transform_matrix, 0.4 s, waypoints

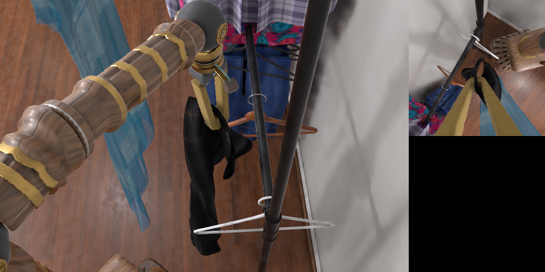R 525 70 1206, 7 -3 -100, -99 13 -7, 3. Camera 50 -354 2142, 38 37 -85, 65 -76 -5
matrix: -0.136 -0.988 0.068 0.525 -0.990 0.134 -0.034 0.070 0.024 -0.072 -0.997 1.206; gripper: 0.003

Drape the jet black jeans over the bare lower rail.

matrix: -0.269 -0.961 0.070 0.577 -0.962 0.264 -0.072 0.009 0.051 -0.087 -0.995 1.266; gripper: 0.000
